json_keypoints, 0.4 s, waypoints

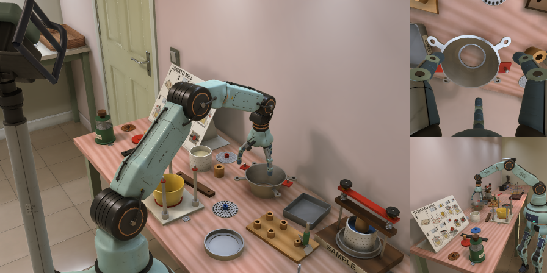R 388 -488 135, 5 -4 -100, 95 31 3, 135, tips 0 -75 147, 65 38 146, -65 38 147. Base. Camera -1004 -138 1043, 87 -9 -49, -11 -99 0
{"arm": {"points": [382.1, -483.4, 254.8, 314.4, -511.5, 132.3, 461.4, -463.9, 137.7], "thumb": [0.0, -75.4, 146.9], "index": [65.2, 37.5, 146.5], "middle": [-65.1, 37.8, 146.9]}, "base": [0.0, 0.0, 0.000]}

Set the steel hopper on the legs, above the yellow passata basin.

{"arm": {"points": [381.6, -513.5, 246.0, 307.7, -537.1, 126.1, 455.5, -491.1, 126.0], "thumb": [0.0, -75.8, 147.1], "index": [65.3, 37.6, 146.4], "middle": [-65.2, 37.9, 146.8]}, "base": [-0.1, 0.0, 0.000]}
